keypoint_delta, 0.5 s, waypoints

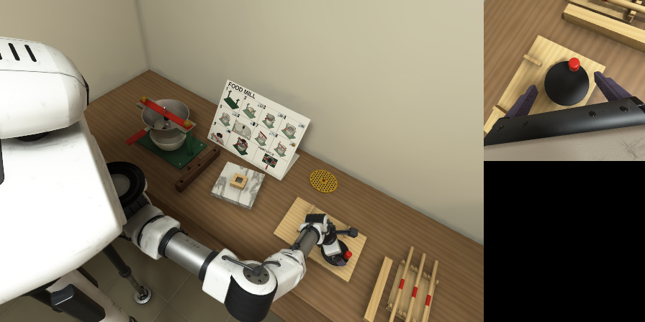R 417 930 400, 57 82 5, 10 0 -99, 110. Base. Camera 1786, 6 77 64, 100 -8 0

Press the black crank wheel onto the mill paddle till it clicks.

R508543500501499501501501501 B500500500
